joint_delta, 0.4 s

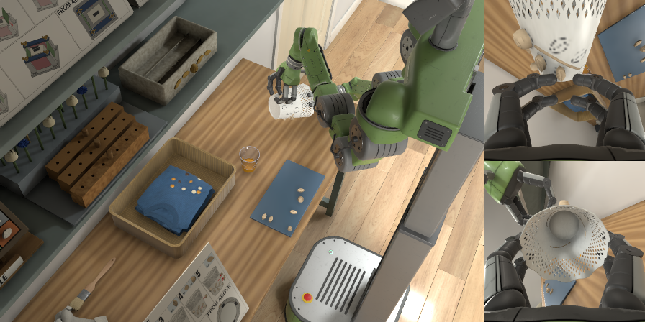R joints 50 -10 54 7 138 -135 58, 437 -246 162, 57 81 14, 63 -32 -71, 112, tips 18 -64 147, 18 64 147, -18 64 147, -18 -62 147. L joints -48 25 51 24 27 -130 54, 499 -146 231, 20 27 -94, -80 60 0, 21, tips 19 19 131, 18 -18 130, -18 -18 131, -18 18 131. Torso joints 824. Base. Camera -22 1138 1606, 28 -55 -78, -87 -49 3

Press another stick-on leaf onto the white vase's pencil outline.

R500502498499503498500485t499527503i502460501m502457501r502537501 L505563448477487521486501t500500500i500499500m500500500r500500500 B500500500
